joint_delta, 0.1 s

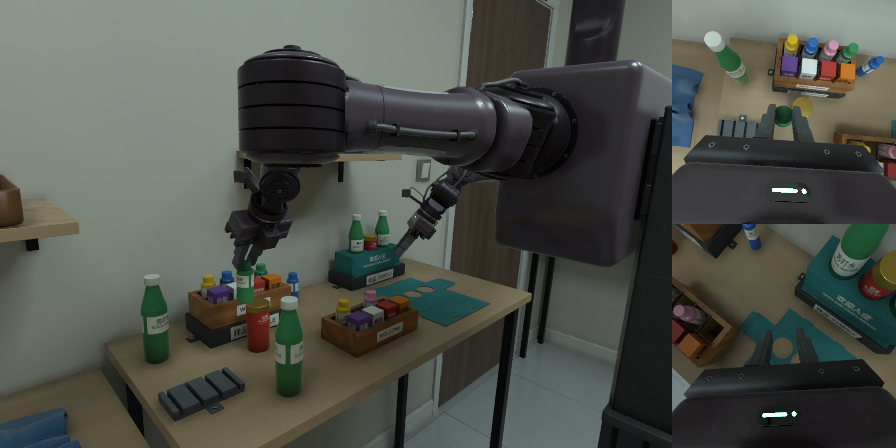R joints 62 61 -74 109 -50 -13 -97, 537 -164 145, 42 39 -82, 68 -73 0, 33. L joints 108 84 -112 121 -57 -21 -57, 511 351 218, 56 1 -83, 3 -100 0, 23. Torso joints 821. Base. Camera -181 748 458, 72 -66 -20, -67 -74 3

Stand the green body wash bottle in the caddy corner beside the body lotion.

L508517523548488540449497 B500500500
